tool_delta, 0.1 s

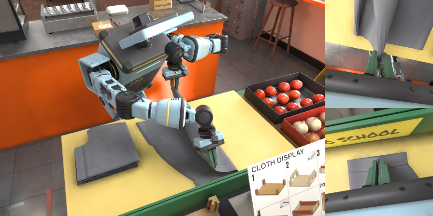R 186 809 619, 21 88 -43, -90 0 -44, 4. L 42 714 1021, 1 100 0, -94 1 -35, 9. Base. Camera 1702, -2 64 77, 100 3 0

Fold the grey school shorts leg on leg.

R500499501500500500496 L501499500500500500495 B494486500
